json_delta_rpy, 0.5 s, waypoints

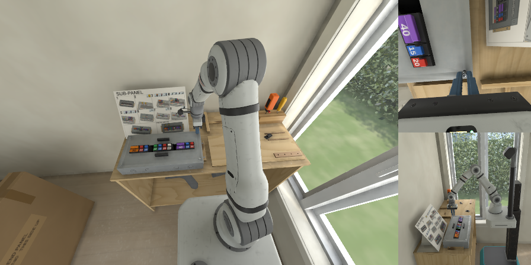R 534 109 97, -1 0 -100, 100 0 -1, 10. Base. Head -5 49. Camera 2 143 694, 65 -6 -76, -9 -100 0

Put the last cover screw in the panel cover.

{"arm": {"position": {"x": -0.6, "y": 0.5, "z": -13.2}, "rotation": {"roll": 0.0, "pitch": -0.1, "yaw": 0.0}, "grip": 0.00}}
